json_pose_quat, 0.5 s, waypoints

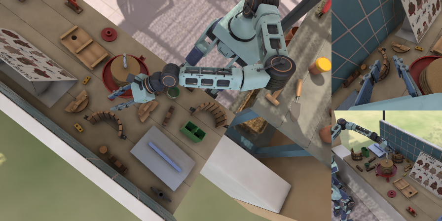R 713 -169 193, 61 -42 -67, -56 -83 0, 42. Base. Camera 840 61 1019, -29 -6 -96, -67 73 16
{"arm": {"position": [0.713, -0.169, 0.193], "rotation": [0.118, 0.873, -0.271, 0.388], "gripper": 0.042}, "base": [0.000, 0.000, 0.000]}

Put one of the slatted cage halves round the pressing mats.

{"arm": {"position": [0.766, -0.191, 0.130], "rotation": [0.113, 0.875, -0.267, 0.388]}}
